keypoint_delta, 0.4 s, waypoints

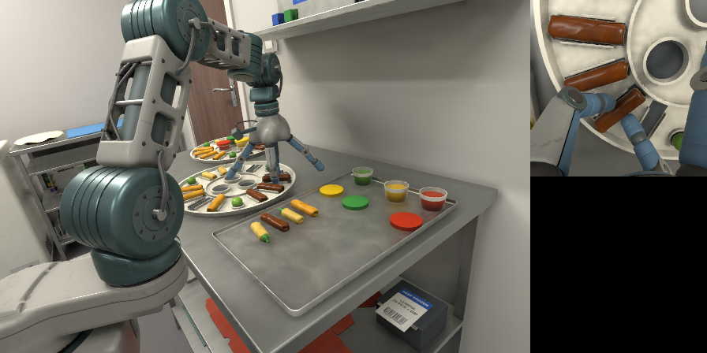R -12 289 735, 0 100 0, 10 0 99, 17, tips 0 -18 158, 120 0 142, 0 18 157, -117 0 144. Base. Camera 320, -5 37 93, 99 14 0

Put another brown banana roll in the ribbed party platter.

R500502500501499505500499496t500501500i500500500m500499500r500500500 B500500500
